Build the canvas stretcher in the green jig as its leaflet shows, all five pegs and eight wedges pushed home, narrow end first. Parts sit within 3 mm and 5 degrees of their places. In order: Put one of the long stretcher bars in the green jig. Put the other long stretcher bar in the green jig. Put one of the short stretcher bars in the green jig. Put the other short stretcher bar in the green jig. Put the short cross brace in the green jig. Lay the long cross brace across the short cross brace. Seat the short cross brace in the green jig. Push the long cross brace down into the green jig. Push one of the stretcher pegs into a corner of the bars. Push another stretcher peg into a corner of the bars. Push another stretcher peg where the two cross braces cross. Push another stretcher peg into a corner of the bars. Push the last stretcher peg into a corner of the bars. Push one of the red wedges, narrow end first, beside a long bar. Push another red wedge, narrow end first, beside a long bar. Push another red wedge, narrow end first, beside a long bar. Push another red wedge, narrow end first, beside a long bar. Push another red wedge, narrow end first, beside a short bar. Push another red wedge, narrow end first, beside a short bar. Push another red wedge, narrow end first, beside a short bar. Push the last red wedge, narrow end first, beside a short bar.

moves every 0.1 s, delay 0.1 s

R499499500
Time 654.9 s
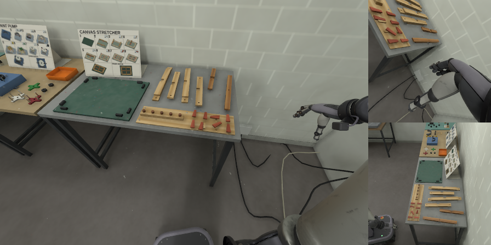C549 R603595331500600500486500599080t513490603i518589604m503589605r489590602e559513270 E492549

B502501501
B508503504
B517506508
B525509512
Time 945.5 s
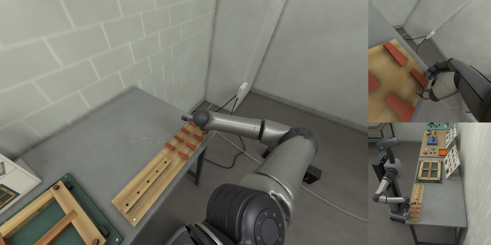C548 R527642366500600500560500580031t512517605i520561605m505561605r492534555e577583307 E457548

hold
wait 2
Rt500506500i500496500m500495500
hold
Rt500506500i500496500m500495500
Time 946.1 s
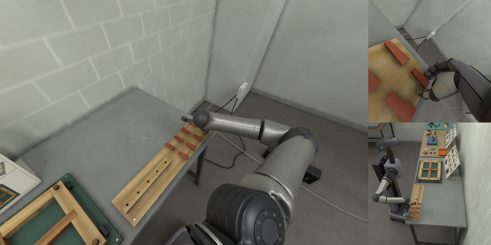C548 R527642366500600500559500581027t513520605i520559605m505559605r492534555e577583307 E457548

Rt500505500i500495500m500495500
Rt500504500m500495500
Rt500505500i500495500m500494500
Rt500502499i500499500m500499499
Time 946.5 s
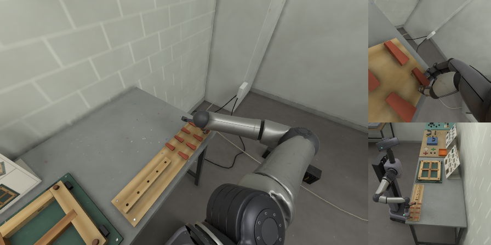C548 R527642366500600500559500581018t513524605i520555605m505554606r492534555e577583307 E457548

Rt501507498i499498499m500497498r500500499
Rt501510497i499497499m500496498r500500497
hold
hold
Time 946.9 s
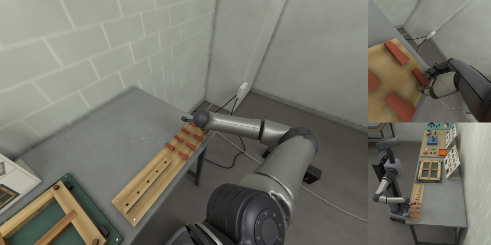C548 R527642366500600500559500581017t513525605i520554605m505554605r492534554e577583307 E457548

R499494499i499496499m500495498r500500498
R499488499r500500498
R499478499
R499470499i500496499r500500498
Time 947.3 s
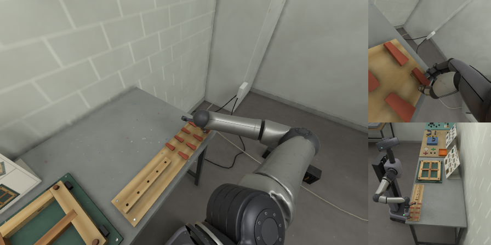C548 R527640366500600500559500581016t513525604i520554605m505554605r492534551e577584306 E457548

R499467499
R499470499
R500479499t500509498r500501498
hold
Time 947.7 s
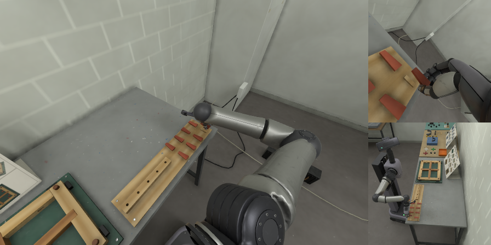C548 R527632366500600500559500581016t513525604i520554605m505554605r492534549e578584306 E457548

hold
R499498500
Rr500501499
hold
hold
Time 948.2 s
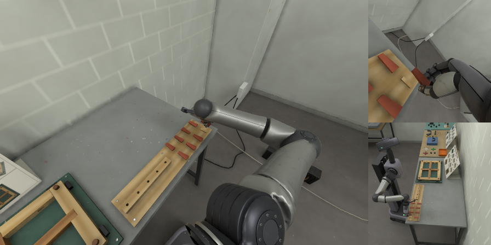C548 R527629366500600500559500581016t513525605i520554605m505554605r492536547e578584306 E457548

hold
E508501
E530503
E563506
E596510
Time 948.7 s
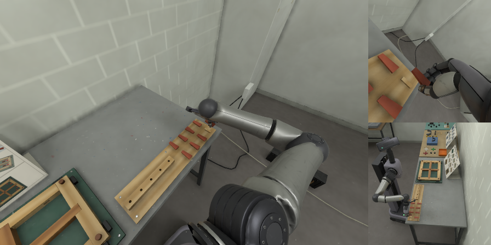C548 R541629362500600500568500574016t513525605i520554605m505554605r492536547e585584297 E463549

E620513
R499499499 E630514
E623513
E601511
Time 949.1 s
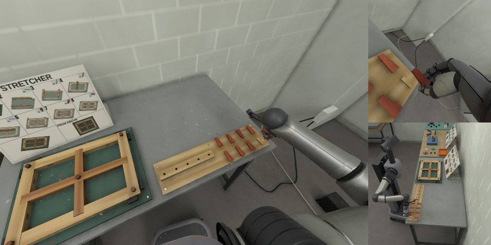C552 R601628323500600500596500529016t513525605i520554605m505554605r492536547e606583245 E493552

E566507
hold
hold
hold
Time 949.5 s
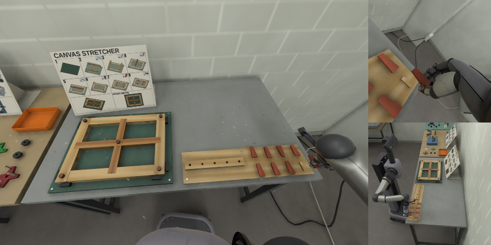C553 R619627299500600500600500507016t513525605i520554605m505554605r492536547e606583221 E506553

hold
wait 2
R495499504499498500500
R489499508499495500500
R477499518498489500500
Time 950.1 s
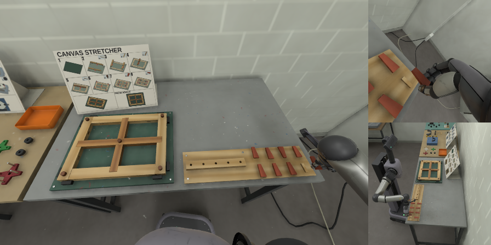C553 R618627299500600500600500508016t513525605i520554605m505554605r492536547e607582221 E507553

R465499528498483500500
R450500538497475500500
R440500544496469499500
R431500546495463499500
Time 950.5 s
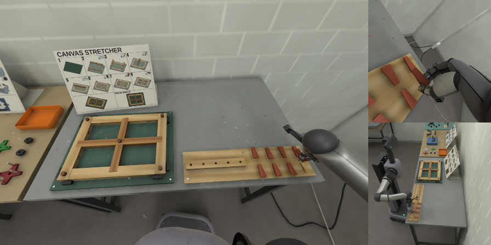C553 R605627309501600497595500531016t513525605i520554605m505554605r492536547e608574232 E507553

R427500545495460498500
R424500541495458498500
R421500538496456498500
R419500533496454497500
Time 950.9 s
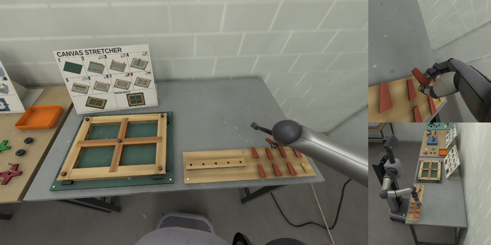C553 R585627321506600493576500565016t513525605i520554605m505554605r492536547e607564246 E507553

R417500529496452497500
R415500524497450496500
R414500519498449496500
R413499514499448496500e472486540
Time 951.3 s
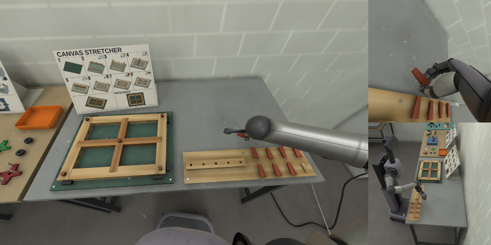C553 R560628330514599493534502594016t513525605i520554605m505554605r492536547e600555262 E507553

R412499508499447495500e470489538
R412499503500447495500
R412499498501447495500
R412499493502448496500
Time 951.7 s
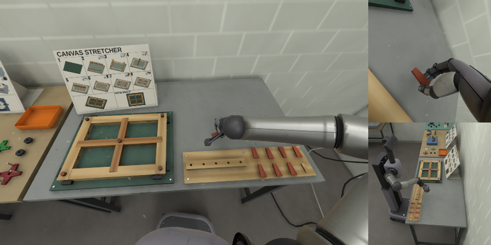C553 R533628333521598502478503597016t513525605i520554605m505554605r492536547e590550275 E507553

R413499489503448496500
R414499485503449497500
R415499482503450497500
R416499478504452498500
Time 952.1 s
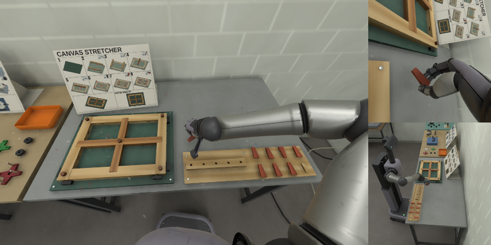C553 R503628330520596518425504566016t513525605i520554605m505554605r492536547e574546288 E507553

R417499475504453498500e449494523
R418499473505454499500e445493520
R420499472505456499500e440490515
R426499473504460500500e439488509
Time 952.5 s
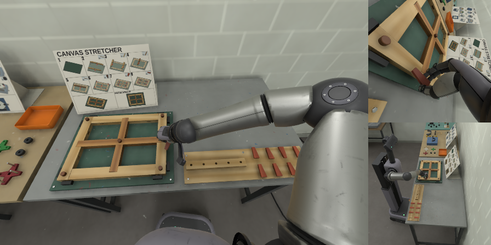C553 R480628323512595528404504527016t513525605i520554605m505554605r492536547e561544293 E507553

R436501475504466500500e442489504
R452509480503475501500e456500505
R468518486502483501500e471514509
R482524492
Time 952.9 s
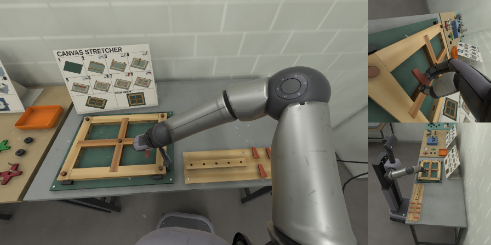C553 R461629316501594534400504492016t513525605i520554605m505554605r492536547e543540296 E507553

R492523496
R497516498
R499509499500499500500
hold
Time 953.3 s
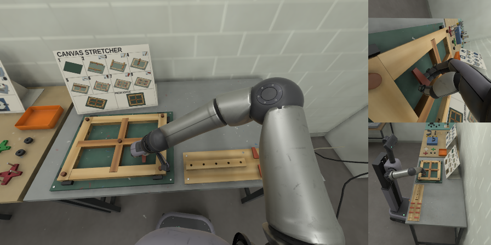C553 R458636314498594535401503486016t513525605i520554605m505554605r492536547e540549299 E507553

hold
hold
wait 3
R500500496502500500500
R501500493503500500500
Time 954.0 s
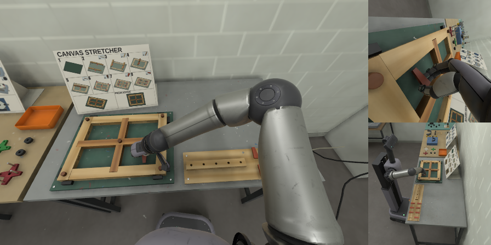C553 R458637315498594535401504486016t513525605i520554605m505554605r492536547e540549299 E507553

R501500491503501500500
R501499491
R500498493
R500498494
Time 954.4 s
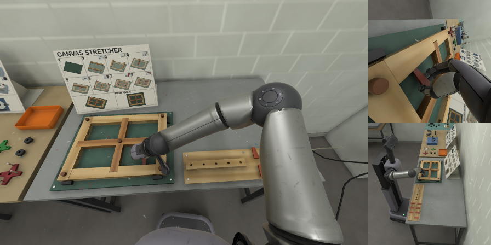C553 R458637313499593537401504487016t513525605i520554605m505554605r492536547e542552300 E507553

R500497496
R500497497499500500500t502509498
R500497499496499500500
R499499499491499499500
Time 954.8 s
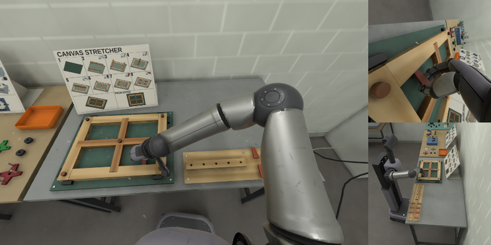C553 R458636311499593537401504487016t513525605i520554605m505554605r492536547e542551300 E507553

R499500502488500499500e477473490
R498501504487501500500e497500500
R499502504486501500500e513523507
R500503503486500500500e522537511
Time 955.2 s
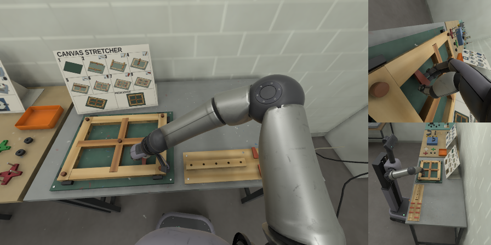C553 R458636312500597526401503486016t514525605i520554605m505554605r492536547e541549299 E507553

R501504501485500499500t500509497m499496499
R500504498486499499500
R500505496487500499500
R500505495488500500500
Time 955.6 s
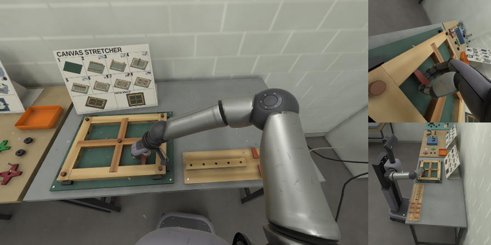C553 R458638311500599510401502486016t513525604i520554605m505554606r492536547e545560302 E507553

R500504496491500500500
hold
hold
hold
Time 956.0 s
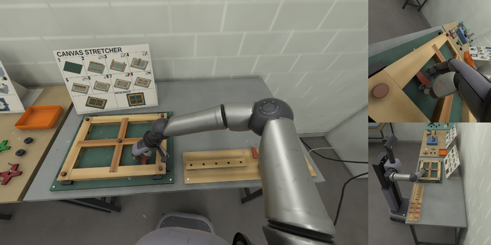C553 R458639310500600501401501486016t513525604i520554605m505554606r492536547e547564302 E507553

hold
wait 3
R500499499
hold
Rt500508498
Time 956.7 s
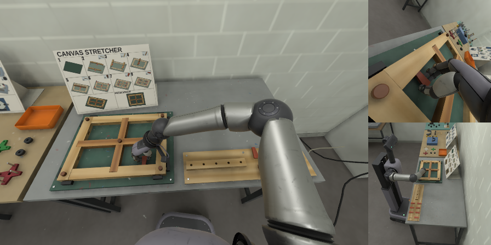C553 R458639310501600501401501486016t513525604i520554605m505554606r492536547e547564302 E507553

hold
hold
R500500497498499500500
R501500495497499500500
R501501493497499500500
